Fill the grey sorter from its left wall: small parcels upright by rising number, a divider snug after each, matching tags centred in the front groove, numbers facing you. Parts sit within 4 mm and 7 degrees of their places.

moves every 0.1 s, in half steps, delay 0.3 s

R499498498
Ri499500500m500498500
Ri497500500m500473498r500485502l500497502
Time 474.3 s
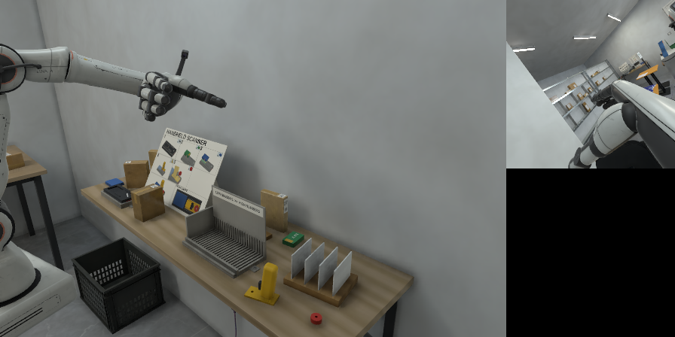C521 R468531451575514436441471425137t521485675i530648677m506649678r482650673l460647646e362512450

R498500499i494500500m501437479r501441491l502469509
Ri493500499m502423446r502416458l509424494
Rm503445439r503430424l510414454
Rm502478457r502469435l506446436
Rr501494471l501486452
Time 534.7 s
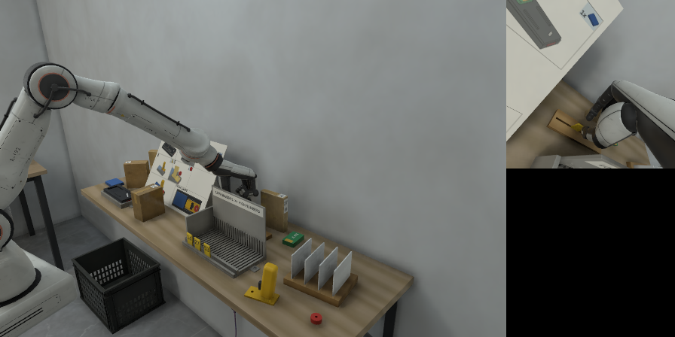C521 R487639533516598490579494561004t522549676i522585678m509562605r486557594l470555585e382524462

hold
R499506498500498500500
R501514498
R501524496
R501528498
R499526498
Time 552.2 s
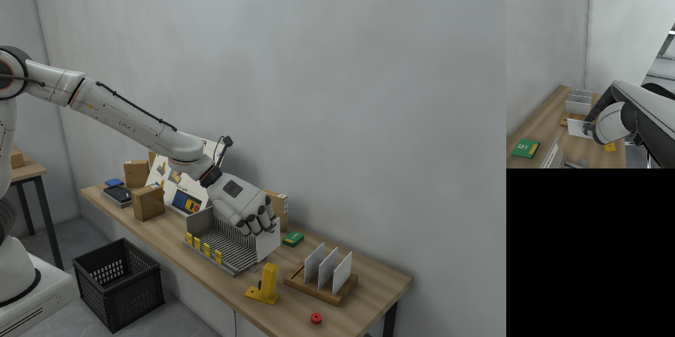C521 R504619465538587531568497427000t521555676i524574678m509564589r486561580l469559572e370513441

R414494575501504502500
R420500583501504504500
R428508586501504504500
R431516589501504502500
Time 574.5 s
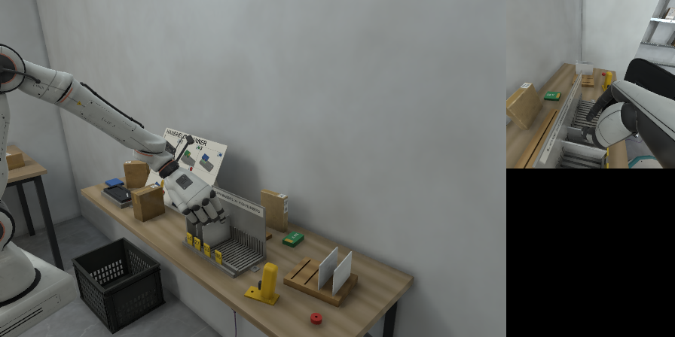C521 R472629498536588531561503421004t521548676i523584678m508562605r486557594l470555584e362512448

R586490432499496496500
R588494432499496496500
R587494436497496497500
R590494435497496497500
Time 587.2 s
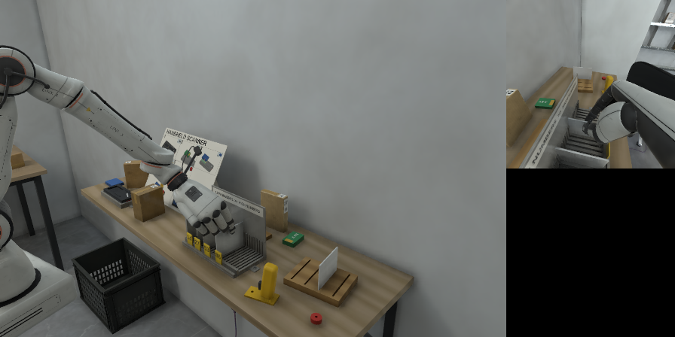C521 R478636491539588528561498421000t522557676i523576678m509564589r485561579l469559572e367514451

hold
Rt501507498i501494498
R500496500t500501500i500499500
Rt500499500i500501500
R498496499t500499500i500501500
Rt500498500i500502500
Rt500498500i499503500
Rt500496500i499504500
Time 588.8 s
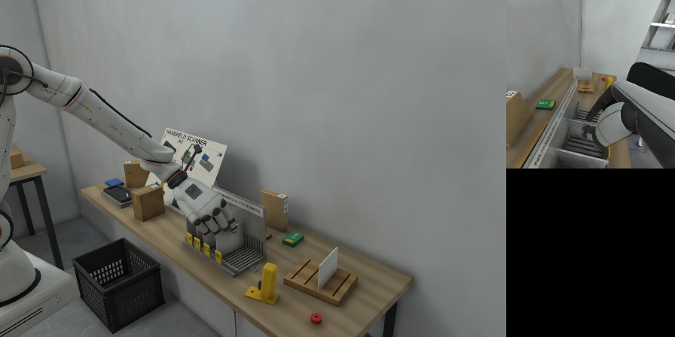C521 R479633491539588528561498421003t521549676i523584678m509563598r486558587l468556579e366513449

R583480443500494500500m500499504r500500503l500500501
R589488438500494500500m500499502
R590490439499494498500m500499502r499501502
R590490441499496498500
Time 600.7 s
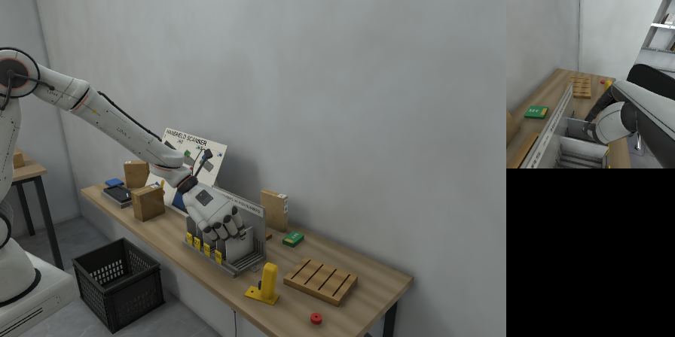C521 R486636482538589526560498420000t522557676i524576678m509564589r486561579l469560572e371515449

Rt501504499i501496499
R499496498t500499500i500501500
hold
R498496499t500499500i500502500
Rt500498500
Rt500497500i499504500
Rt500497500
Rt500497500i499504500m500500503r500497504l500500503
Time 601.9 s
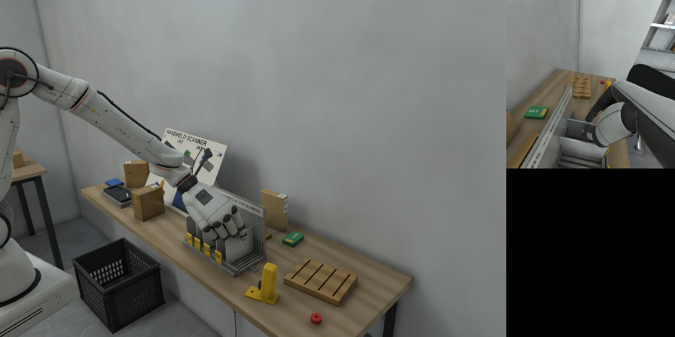C521 R486636482538589526560498420000t521551676i523582678m510563591r486559582l468559574e370515449

R484472512489482503500t500497500i500502500m499498505l500501504
R480476520484476506500m500500503r500500503
R477478525481470509500t500497500i500502500m500501502r500500503
R473480526481468509500m500501502r500500503l501499501
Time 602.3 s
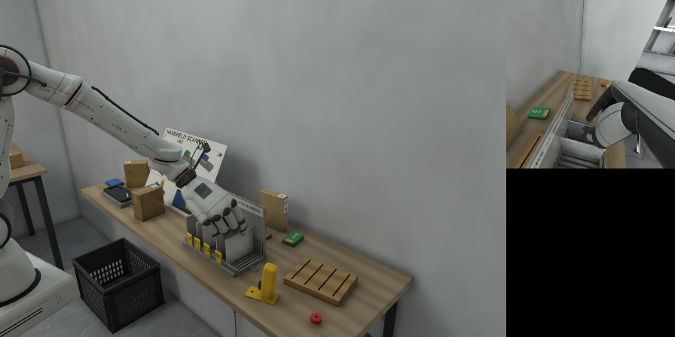C521 R485630484535590526565496424003t521548676i522585678m509560602r486558589l469557582e366513447

R470482527481468509500t500498500i499502500m500501502r500500503l501499501
R470486527481468508500m500501502l501499501
R472488530484468506500t500498500i499502500
R470490529486466507500
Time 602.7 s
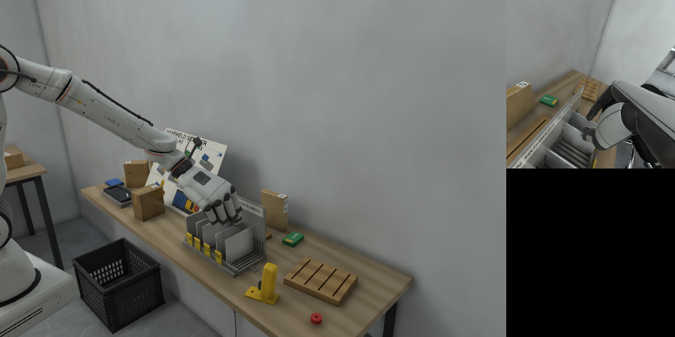C521 R478626489524595518581491442007t521546676i522587678m509561604r486557593l470556584e362511445

R470490529488464507500t500498500i499502500
R468490529490464508500i500502500
R468494529490466508500t501498501i500503500
R467494531490464508500
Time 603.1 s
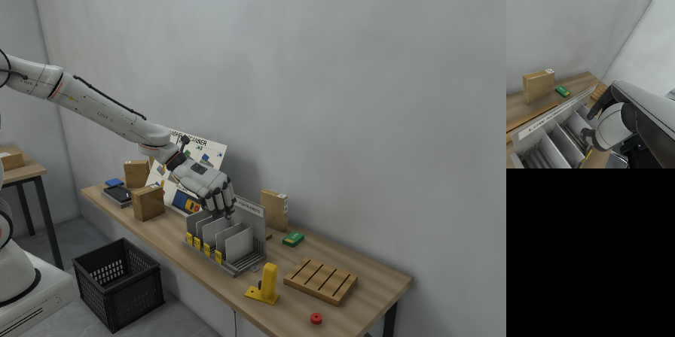C521 R471624495516598511593489466011t521544676i522589678m509561605r486557593l470555584e358510443

R465496530490464508500t500497500i499503500
R465496530492464506500t500498500
R465496530495462505500t500498500i500502500
R465496530497462505500t500498500i500502500
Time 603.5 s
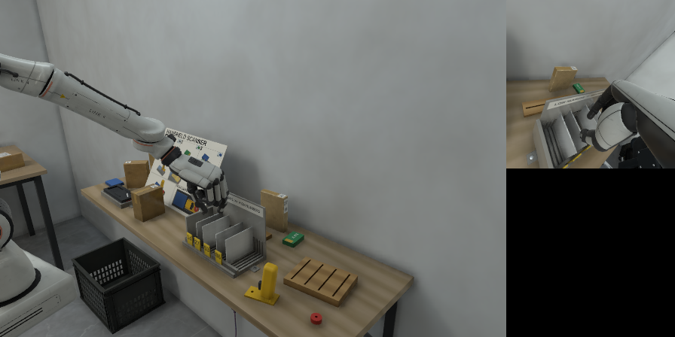C521 R465623501509599506599491490014t522542677i522591678m509562605r486557593l470555584e355510442

R465494530497464505500t500498500i500503500
R465494530497462505500t500498500
R465496530499462504500t500498500i500503500
R465496530499464504500t500498500
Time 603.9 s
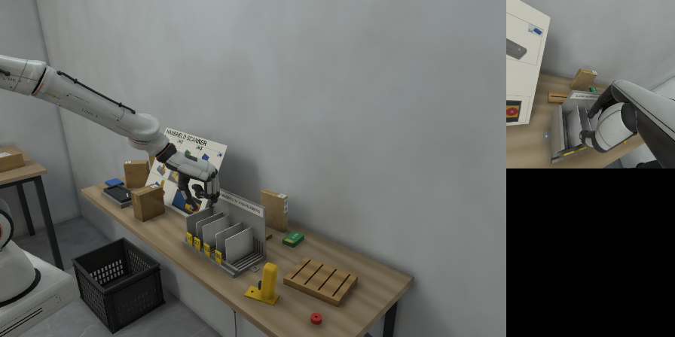C521 R457623507505600502598495518017t521539677i522593678m509562605r486557593l470555584e352509440

R463496530499464504500t500497500i499503500
R463496532501462502500
R463496532501462502500t500497500i499502500
R463496532501462502500i500502500
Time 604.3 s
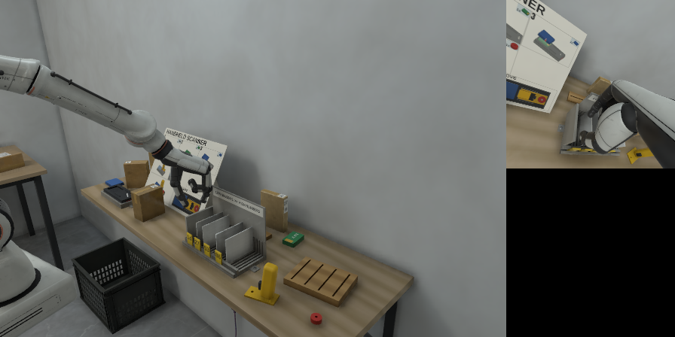C521 R448622515502600500588498548022t521536677i522597678m509562605r486557593l470555584e349509438

R463496532501462502500t500498500i500502500
R463496532503462503500i500502500
R463496532503462503500t500498500i500503500
R461496529504462501500i500502500
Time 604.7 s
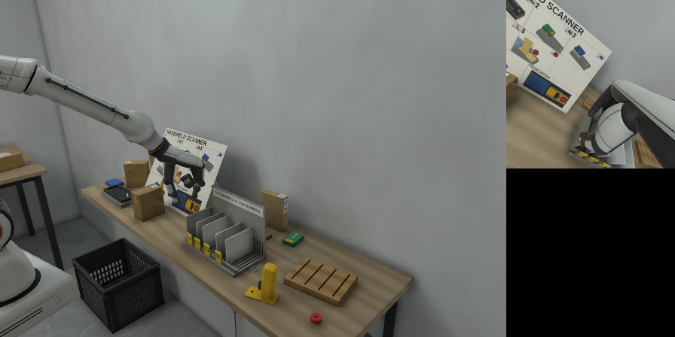C521 R441621521502600499573499569025t521534677i521599678m509562605r486557593l470555584e348509437

R461496529504462501500t500497500i500502500
R463496530502462501500
R463496530502464501500t501497500i500502500
R463496530504462501500i500502500
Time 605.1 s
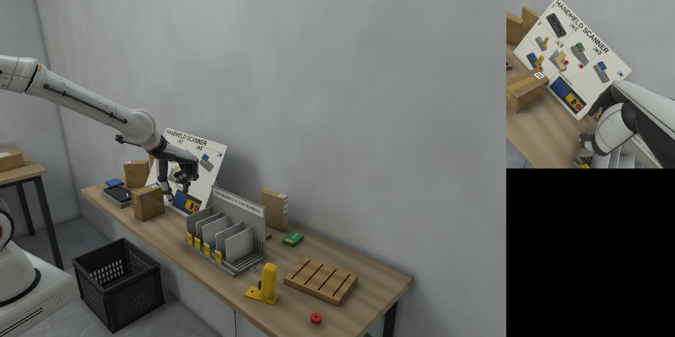C521 R433621527503600500550498587028t521532677i521602678m509561605r486557593l470555584e349509438

R463498530504462501500t501498500i500503500
R463500530502464501500t500498500
R461500529502464499500t500497500i500502500
R461500529502462499500
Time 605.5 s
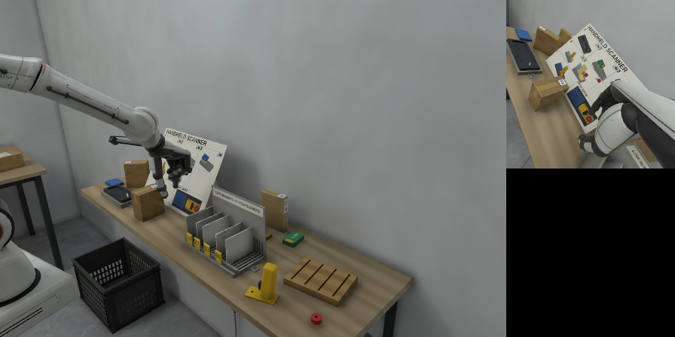C521 R425620534504600502523497597032t522529677i522604678m509561605r486557593l470555584e350509439

R461502529502462499500t500497500i500502500
R463502530502464499500
R463502530502462499500t500498500i500503500
R464504528502462499500
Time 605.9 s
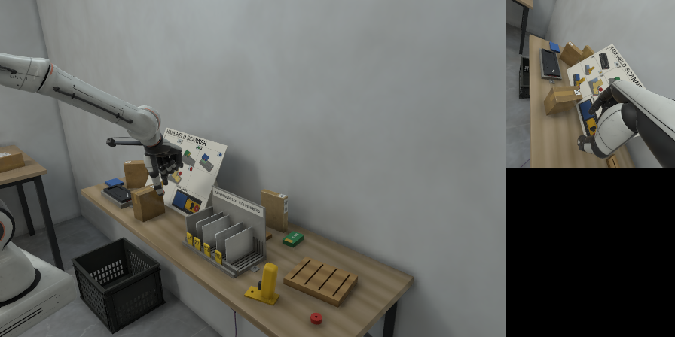C521 R416620542506600504491496600037t522526677i522606678m509561605r486557593l470555584e354510443

R464506528502464499500t500498500i500502500
R464508528502464499500
R464508528501462498500t500498500i500502500
R466508526501462498500t500498500
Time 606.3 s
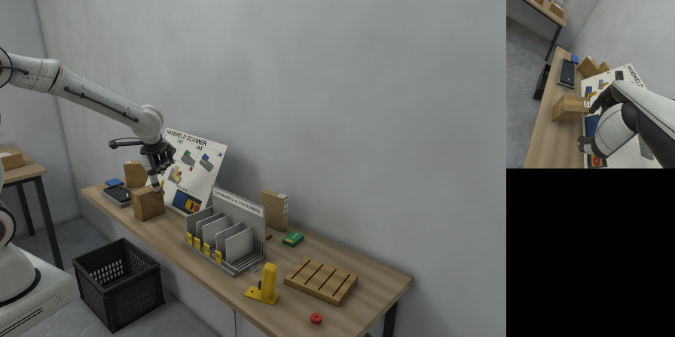C521 R410621548508599507466496594040t522524677i522609678m509561605r486557593l470555584e356511447

R467508524502464499500
R469508523502466499500
R472508522501470498500
R479506517501478498500
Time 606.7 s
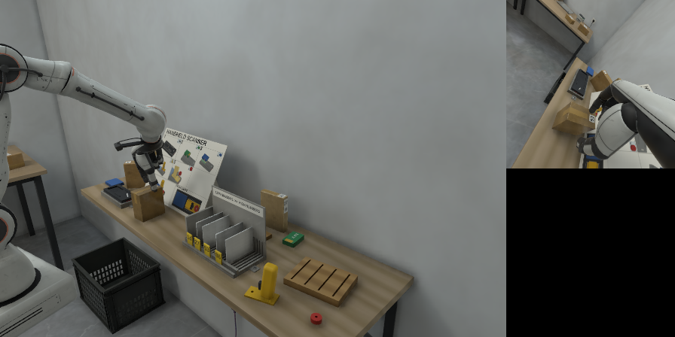C521 R401623555508599510439497579043t522522677i522611678m509561605r486557593l470555584e361513454

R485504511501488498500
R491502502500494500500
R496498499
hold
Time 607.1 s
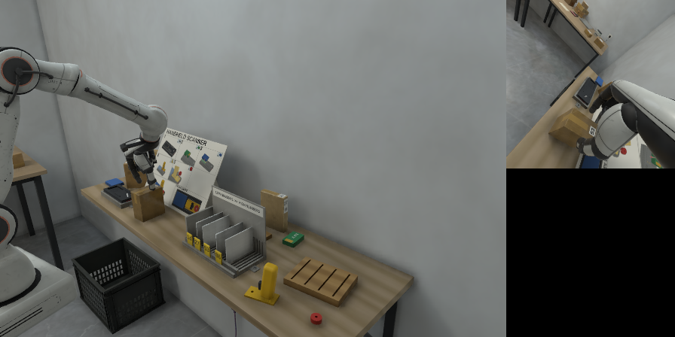C521 R396625559508599512426498567044t522522677i522611678m509561605r486557593l470555584e363515459

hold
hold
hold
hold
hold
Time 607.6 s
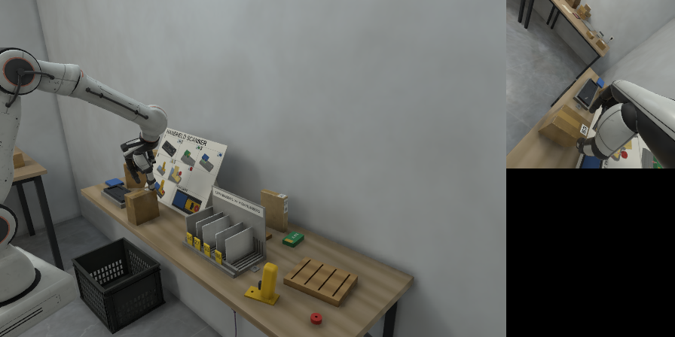C521 R396625559508599512425498566044t522522677i522611678m509561605r486557593l470555584e363515459

hold
R501498498
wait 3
R494496484502502501500
R489496472
R486496465
R487498470499500502500
R492498481
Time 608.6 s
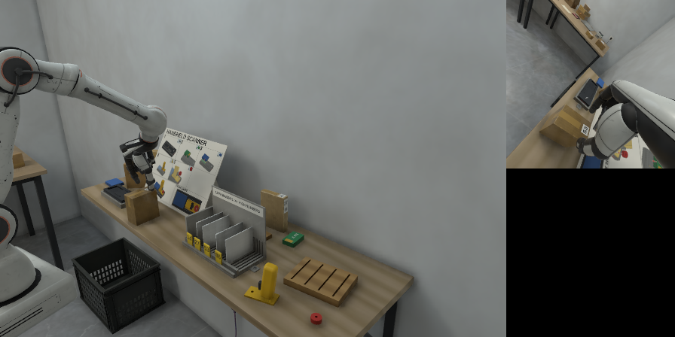C521 R395625556508599513426497567044t522522677i522611678m509561605r486557593l470555584e362514457

hold
hold
hold
hold
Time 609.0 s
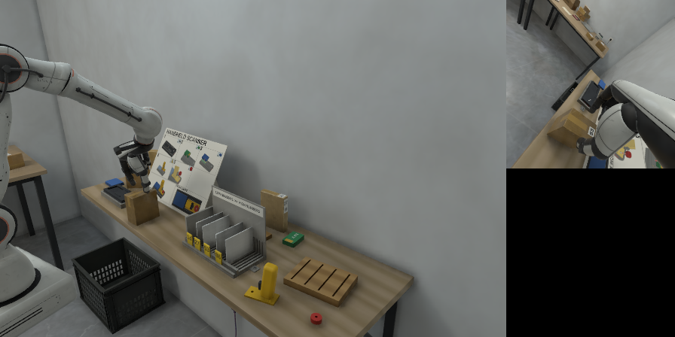C521 R393624553507599513426497567044t522522677i522611678m509561605r486557593l470555584e360513454

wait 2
R501508498
R500516500
R500526500
R500530500501500498500
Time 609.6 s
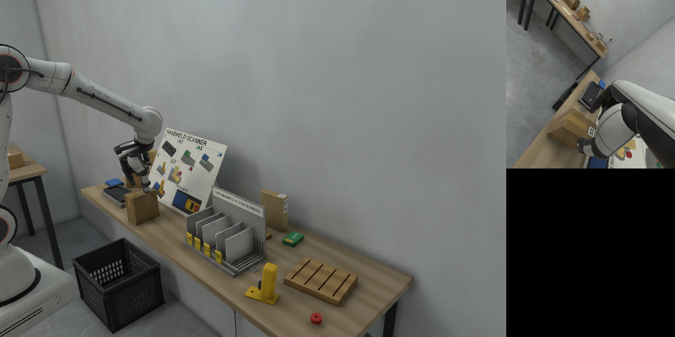C521 R393625553507599513426497567044t522522677i522611678m509561605r486557593l470555584e360513455

R501528498
R499520498
R499508498500500500500
R499502498
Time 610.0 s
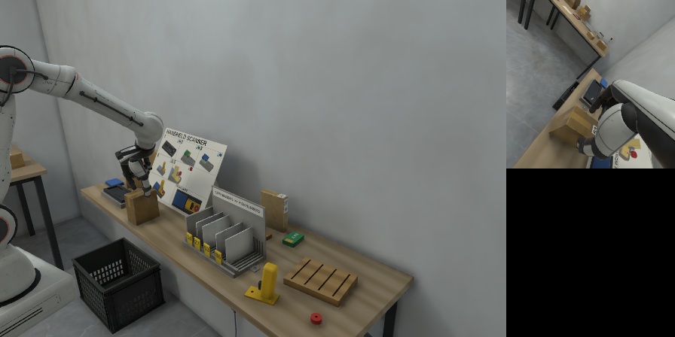C521 R393630553507599512426497567044t522522677i522611678m509561605r486557593l470555584e362514457

hold
Rt500504500i500497500
Rt500506500i500495500
Rt500506500
Rt500505500i500495500
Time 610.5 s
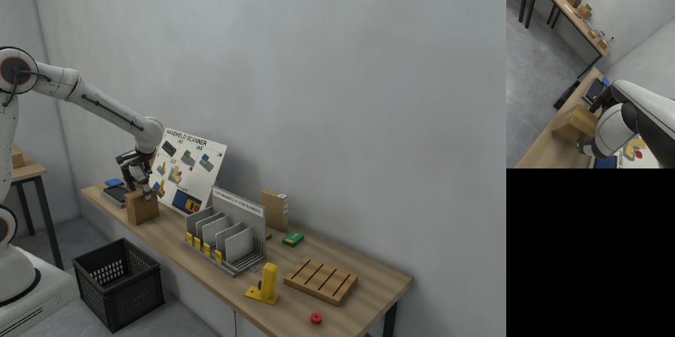C521 R393633553507599512426497567043t522522677i522611678m509561605r486557593l470555584e363514458

Rt500504500i500495500
Rt500499500i500495500
Rt500502500i500498500
Rt500508499i501493499m500500498r500500498l500501498
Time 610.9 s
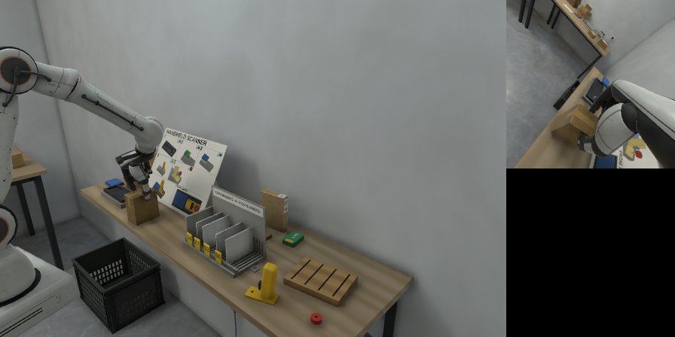C521 R393633553508599512426497567034t522528677i522605678m509561605r486557593l470555584e363514458

Rt500514498i501488498m500499495r500500496l501500496
Rt500515497i501486497r500500496l501501496
Rt501516497i501485497m500500495r500500496l501501496
Rm500500495r500500496l501501496
Rr500501496
Rm500500496r500501496l500501497
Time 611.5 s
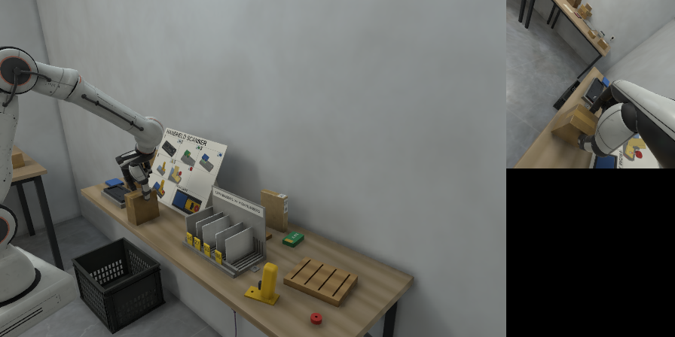C521 R393633553507599512426497567032t521529676i521603678m509561601r486557589l470556581e363514458

Rm500500496r500501496l500501497
R501496498
R503486497m500501496r499501497l500501497
R508472492500504500500
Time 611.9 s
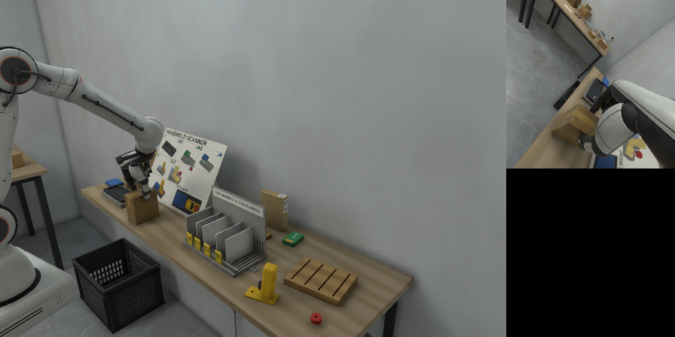C521 R393633553507599512426497567032t522529676i521603678m509561596r486558585l470557577e363514458

R524458479500516500500m500502498r499502498
R539450469500526500500m500502498r500502498l500501499
R540456467500532500500
R534466474501534498500
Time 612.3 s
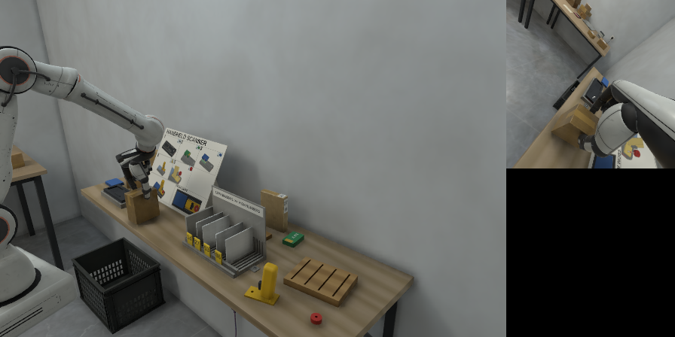C521 R394631552508599512426497568032t522529676i521603678m509562591r486559581l469559573e362514457

R526476478501538498500
R521478483501538498500
R521480483501538498500
R521480483501538498500
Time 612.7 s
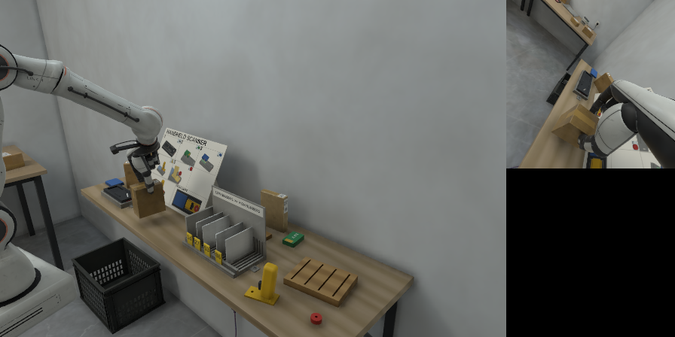C521 R402622546510599510444497583033t522529676i521603678m509564589r486560580l469560572e357511448

R521482483499536498500
R521482485499536498500
R521482485501538498500
R521482483501538498500
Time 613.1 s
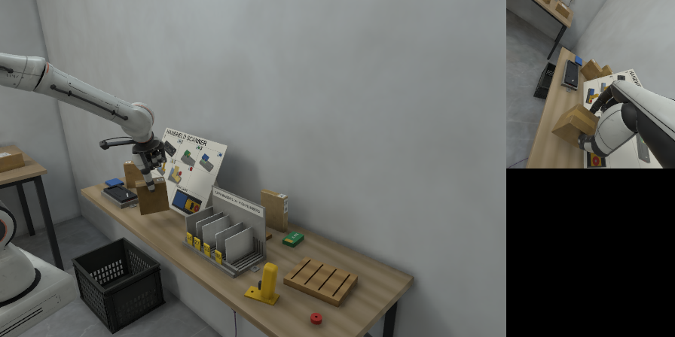C521 R408618542513599507473497596033t522529677i521603678m509564589r486560580l469560572e349509439

R521482483501538498500
R521482485499538498500
R521484485499536498500
R522486485499536498500
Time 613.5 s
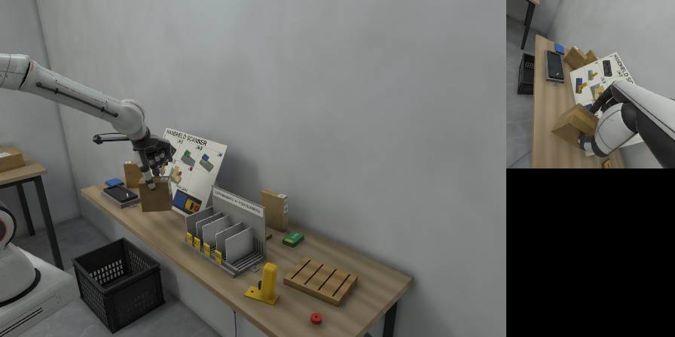C521 R413615539514599503501497600033t522529676i521603678m509564589r486560580l469560572e344508434

R523486483499538498500
R523484483499538498500
R523484483499536498500
R525486484499536498500
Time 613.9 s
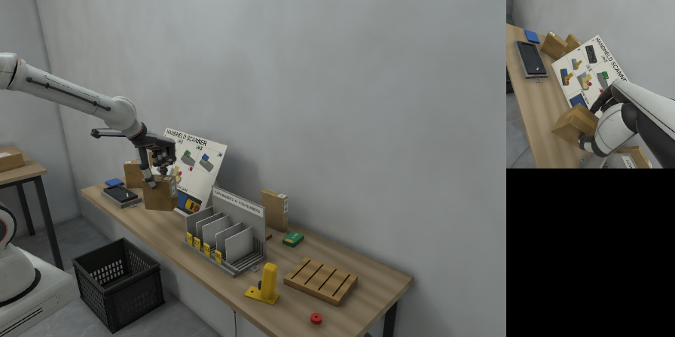C521 R418612535514599498530497595033t522529676i521603678m509564589r486560580l469560572e341508431

R525488484499538498500
R525486484499538498500
R525486484497538497500
R525486484497536497500
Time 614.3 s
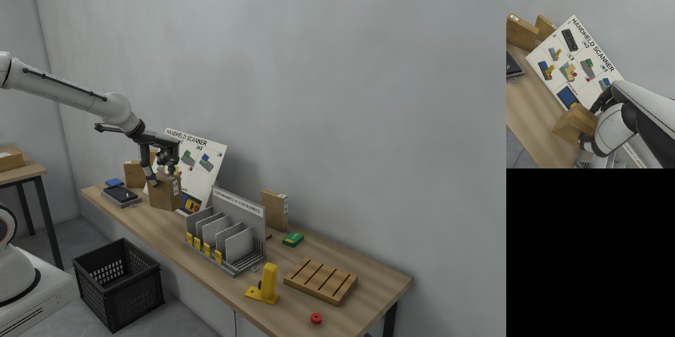C521 R423609532513599494555497583033t522529676i521603678m509564589r486560580l469560572e340508430

R525488482497536497500
R525488482497538497500
R525490484497538497500
R525490484499538498500t499515497r499501499
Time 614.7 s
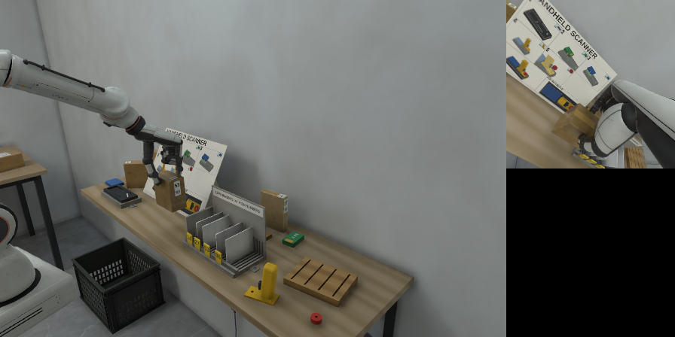C521 R428607528511599491577497564033t522529676i521603678m509564589r486560580l469560572e341508431

R525490482498536499500
R527490482496538499500
R527490482496538499500
R525490482496536499500
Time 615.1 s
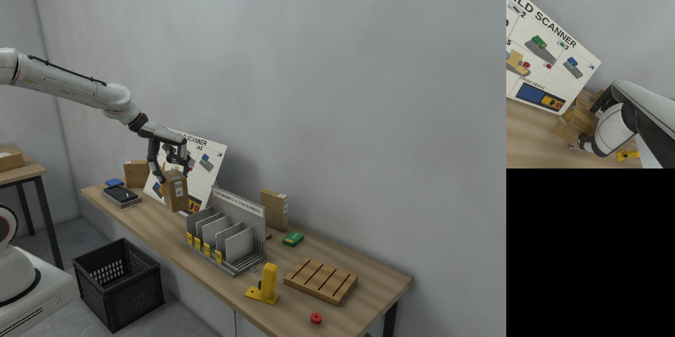C521 R434605524508599488592497540033t521529676i521603678m509564589r486561579l469560572e344508435

R526492480496538499500
R525492482496538499500
R525492482496538499500
R525494482498536499500t501515498
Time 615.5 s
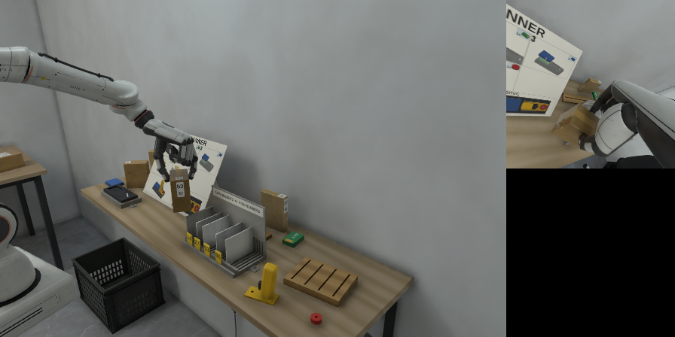C521 R439604521504599485599498512033t521529676i521603678m509564589r485561579l469560572e348509441

R526494480498538499500
R526494480496538499500
R526494480496536501500
R526496480498538501500
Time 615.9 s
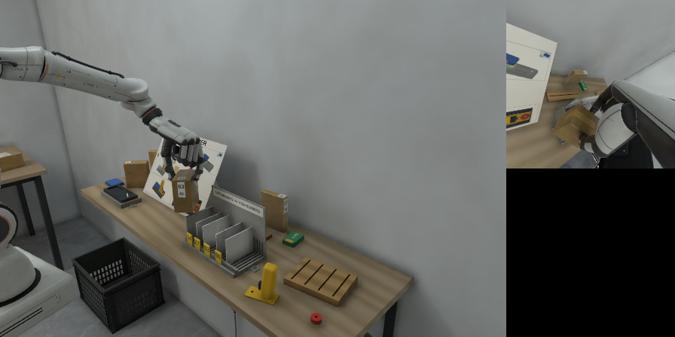C521 R445603517500599485599498484033t521529676i521603678m509564589r485561579l469560572e353510447

R526496480498538499500
R526496480498538499500
R526496480498536501500
R528498478498534501500
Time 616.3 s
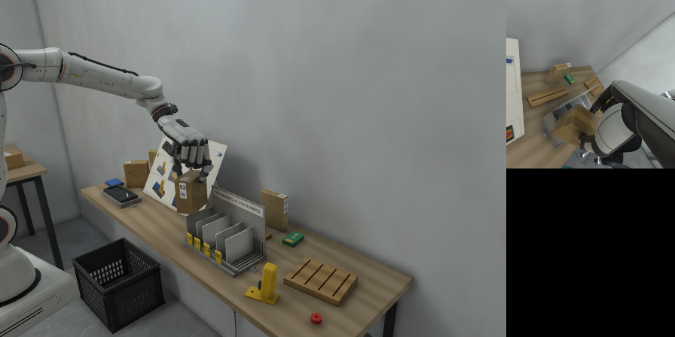C521 R450602513495599485590498456033t521529677i521603678m509564589r485561579l469560572e360513455

R544500466498528499500
R562502454498520499500
R567508449500512500500t502516497
R565514451500508500500
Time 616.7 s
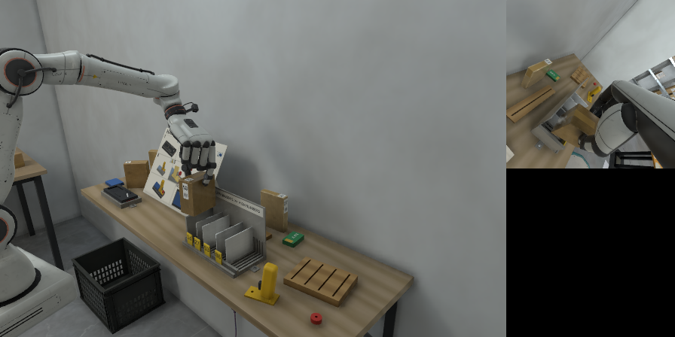C521 R457602508491599486575497434033t521529677i521603678m509564589r485561579l469560572e368517460

R546512465
R531506477
R513500489499500498500
hold
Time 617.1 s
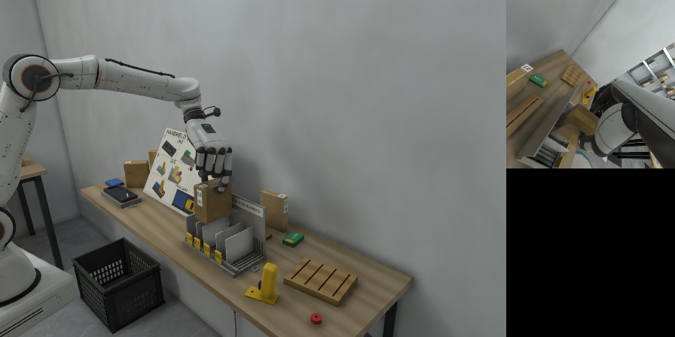C521 R471605498489598487568498427033t522529677i521603678m509564589r485561579l469560572e376520461

hold
hold
hold
hold
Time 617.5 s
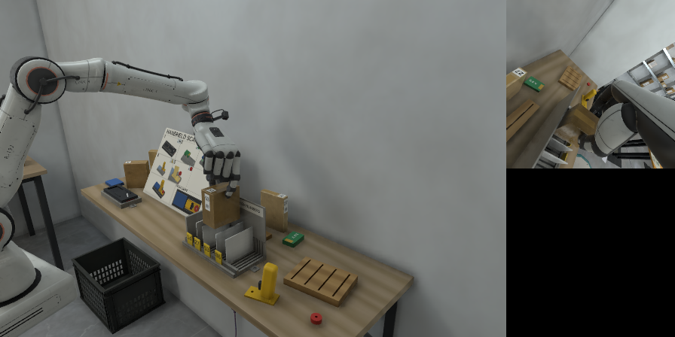C521 R474605496489598486568497427033t522529677i521603678m509564589r485561579l469560572e377520461

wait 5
R496498499
R494502500502500501500
R494504500
R496506499
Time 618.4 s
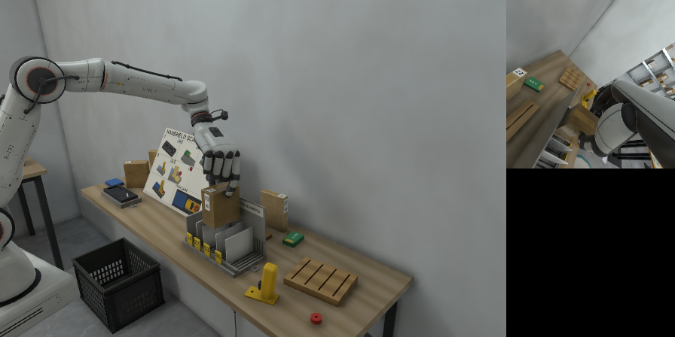C521 R474605496489598486568497427033t522529677i521603678m509564589r485561579l469560572e376520461

R497506497
R497508497
R499506498
R498506499
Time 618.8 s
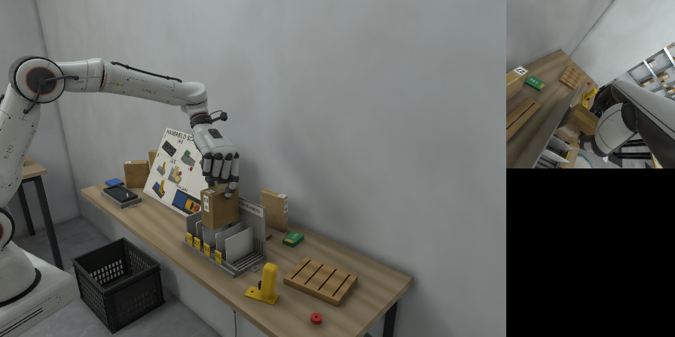C521 R473607497489599487568498427033t522529677i521603678m509564589r485561579l469560572e376520461

R498506499
R498506499
R499504498
hold
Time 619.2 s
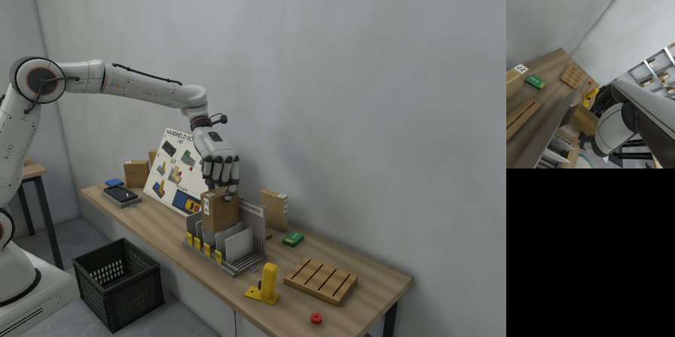C521 R473610497489599487568498427033t522529677i521603678m509564589r485561579l469560572e377520461

hold
hold
R498504499
R498516499502500499500
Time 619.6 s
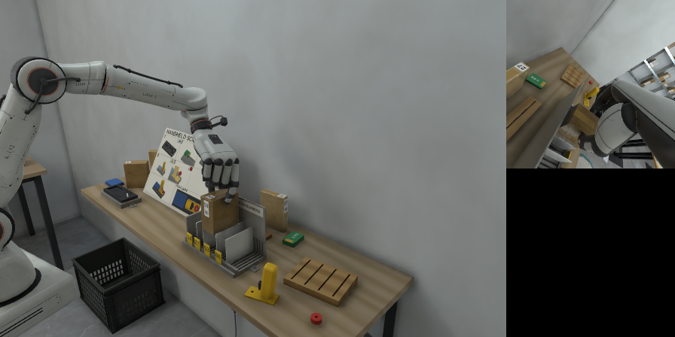C521 R473611497489599487568498427033t522529677i521603678m509564589r485561579l469560572e377521461

R498530499
R497538497503500497500
R499540498503500495500
R498538499505500495500
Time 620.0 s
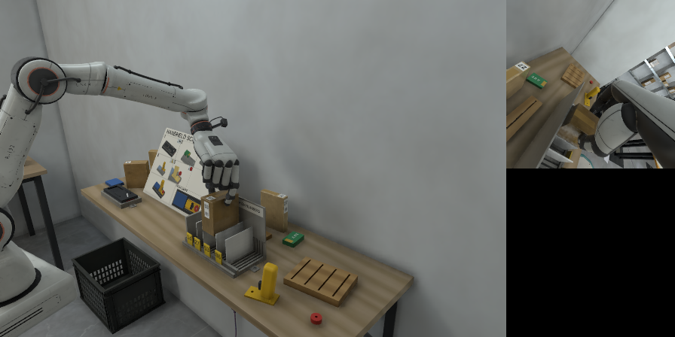C521 R473614497489599488568498427033t522529677i521603678m509564589r485561579l469560572e377521462

R500534500
R500528500
R498522499
R498516499
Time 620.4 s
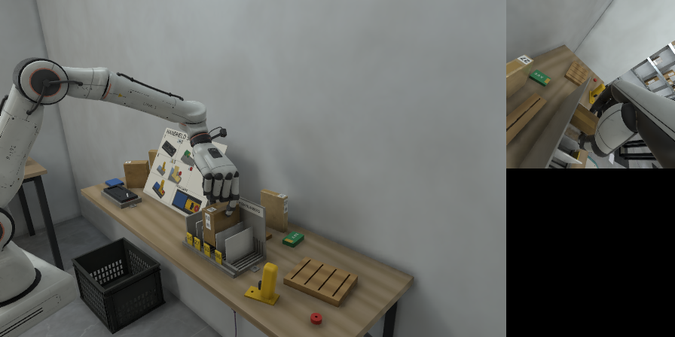C521 R473623497492599490568498427033t522529677i521603678m509564589r485561579l469560572e378522462

R499512498500500500500
R499508498498500501500
R498504499t500516497
hold
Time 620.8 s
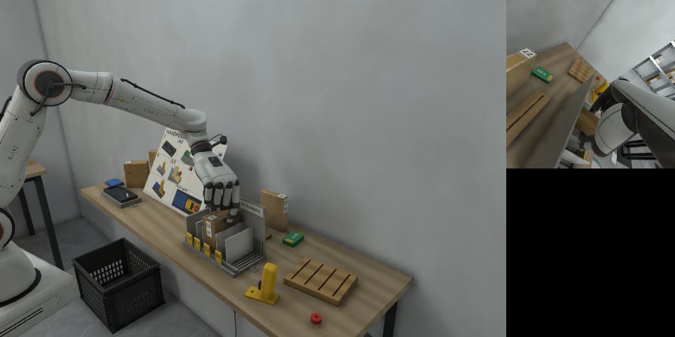C521 R473628497492599490568498427033t522529677i521603678m509564589r485561579l469560572e379522463

hold
Rt500511498i502489498
Rt500504500i501496500
R499498498t500499500i500501500
R499496498t500499500i500501500
Rt500498500i500502500
